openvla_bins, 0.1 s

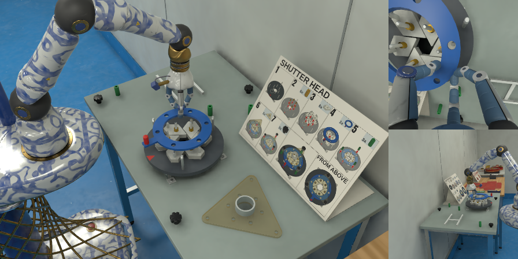R -47 -70 1357, -2 80 60, -9 -60 80, 16, tips 0 -35 145, 4 5 143, -5 5 142. Base. Camera 994, -4 -72 -69

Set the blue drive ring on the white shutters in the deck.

128 131 130 128 128 128 73 128 128 128 128 128 128 128 128 128 128 128 128
